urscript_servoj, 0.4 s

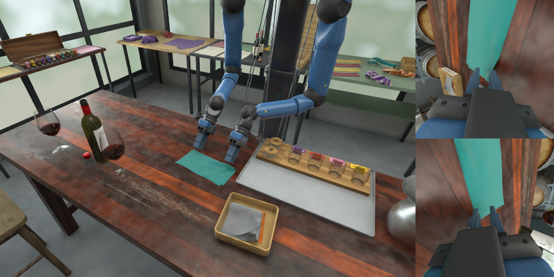R joints -18 -18 106 -16 -48 -66, 455 -142 40, 67 0 -74, 74 0 67, 24. L joints -39 -10 100 -29 -58 -43, 455 33 42, 67 -1 -74, -74 0 -67, 24. Torso joints 746. Base. Camera 1130 426 724, -64 -49 -59, -60 80 -1
servoj([-0.3135, -0.3207, 1.8537, -0.2811, -0.8393, -1.1493]) # right
rq_move(189) # right
servoj([-0.6761, -0.1793, 1.7461, -0.5096, -1.0145, -0.7465]) # left
rq_move(190) # left
set_torso([0.746])
set_base([0.000, 0.000, 0.0000])

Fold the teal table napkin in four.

servoj([-0.2764, -0.3710, 1.9934, -0.1978, -0.9960, -1.2450]) # right
rq_move(159) # right
servoj([-0.6850, -0.1612, 1.8440, -0.4204, -1.1997, -0.7038]) # left
rq_move(154) # left
set_base([0.000, 0.000, -0.0001])
